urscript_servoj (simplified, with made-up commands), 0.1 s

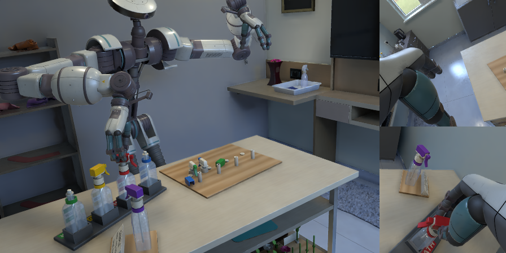R joints 103 77 -90 118 50 -94 102, 622 -495 207, 1 -1 -100, 49 -87 1, 17, tips 15 38 152, 32 73 154, 9 79 155. L joints 78 71 -21 128 77 -103 43, 544 365 468, 0 0 -100, -100 0 0, 119, tips 21 14 152, 30 -130 154, 6 -130 154. Torso joints 507. Base. Camera 1637 -1058 656, -72 63 -31, 68 73 -9
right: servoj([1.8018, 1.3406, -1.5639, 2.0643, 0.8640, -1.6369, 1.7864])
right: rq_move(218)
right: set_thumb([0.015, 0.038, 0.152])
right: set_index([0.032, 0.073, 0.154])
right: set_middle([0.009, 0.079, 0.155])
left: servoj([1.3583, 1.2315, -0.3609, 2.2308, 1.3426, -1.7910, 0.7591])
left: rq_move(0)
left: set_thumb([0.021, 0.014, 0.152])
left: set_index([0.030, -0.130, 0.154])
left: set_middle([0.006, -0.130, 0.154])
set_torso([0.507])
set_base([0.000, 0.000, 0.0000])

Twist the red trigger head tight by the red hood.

right: servoj([1.7996, 1.3528, -1.5607, 2.0682, 0.8659, -1.6098, 1.7550])
right: rq_move(245)
right: set_thumb([0.014, 0.038, 0.152])
set_base([0.000, 0.000, 0.0002])
